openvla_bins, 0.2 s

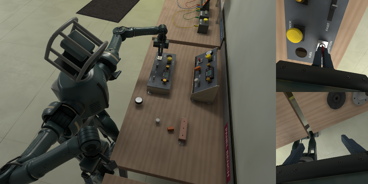R -148 284 803, 0 68 73, -40 67 -63, 110. L 170 -290 1638, -1 68 74, -97 -17 15, 6. Base. Camera 1107, 0 -68 -73

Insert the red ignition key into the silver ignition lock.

128 128 128 128 128 128 255 128 130 130 128 128 128 0 128 128 128
